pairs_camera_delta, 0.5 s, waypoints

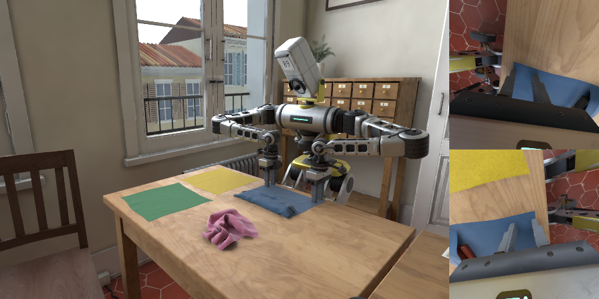R 207 153 1270, 1 97 24, 74 -17 65, 31. L 364 192 1101, 1 97 24, -74 17 -65, 32. Base. Camera 1210, -1 -97 -24

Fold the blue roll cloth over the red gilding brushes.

R: position x=-2 y=+4 z=-1 rotation rx=+0.1 ry=+0.0 rz=-0.1 grip=-11 | L: position x=-4 y=+4 z=-1 grip=-12 | base forward=-1 left=+0 turn_left=+0.0
